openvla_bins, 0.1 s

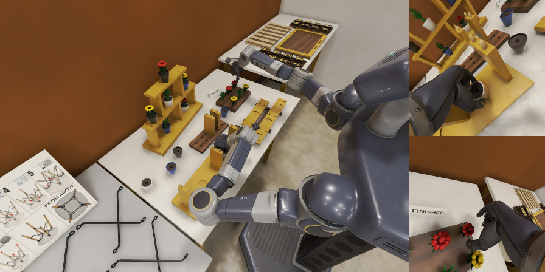R 198 -379 1316, 2 67 74, -21 -72 66, 44, tips 15 6 124, 15 87 126, 6 44 74, -10 40 66, -21 39 59. L 100 74 987, 3 68 73, 67 53 -52, 24, tips 15 -19 124, 15 -73 125, 6 -45 63, -10 -42 56, -22 -42 51. Base. Camera 846, -2 -67 -74

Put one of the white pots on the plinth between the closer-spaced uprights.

128 129 130 131 129 127 105 128 132 128 128 124 128 128 128 128 128 128 128 128 128 128 128 128 128 128 128 128 25 128 128 128 128 128 128 128 128 128 128 128 128 128 128 128 128 128 128
